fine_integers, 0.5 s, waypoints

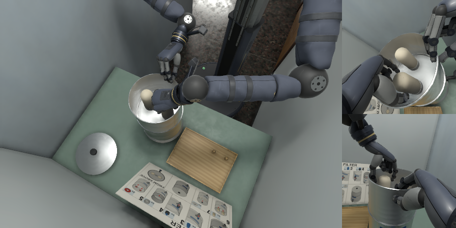R 456 69 302, 47 54 -70, 87 -12 49, 0, tips 16 40 124, 24 55 125, 8 53 126, -10 43 56, -22 42 51. L 544 137 297, 0 1 -100, -60 80 1, 35, tips 15 -12 124, 15 -81 125, 6 -44 64, -10 -41 57, -22 -41 52. Base. Camera 690 396 995, -18 -30 -94, -75 66 -6
45642,6926,30188,-19806,-20569,-12010,0,1596,3960,12403,2426,5486,12539,844,5285,12572,-992,4295,5623,-2172,4157,5139,54422,13653,29750,9995,-29759,-107,3508,1462,-1244,12430,1490,-8128,12537,646,-4375,6427,-1022,-4117,5739,-2204,-4106,5182,0,0,0

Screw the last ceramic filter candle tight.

45662,6845,30234,-19863,-20528,-11985,0,1743,6016,11505,2137,4524,12139,558,4166,11962,-1009,4285,5593,-2106,4069,5220,54287,13767,29677,22714,-21665,-93,3550,1470,-1206,12428,1491,-8153,12538,645,-4331,7322,-1012,-4016,6529,-2087,-3956,5750,14,0,1
